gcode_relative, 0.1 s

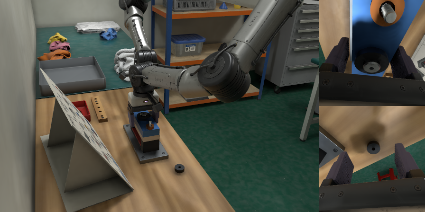R 279 -214 75, 0 0 -100, -53 -85 0, 75. L 370 -36 94, 0 0 -100, 99 -13 0, 75. Base. Camera 746 820 633, -40 -79 -46, -89 45 2

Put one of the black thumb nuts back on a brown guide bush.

T2 G91 G1 X0.0 Y0.0 Z0.0 A0.0 B0.0 C0.0 S80.0
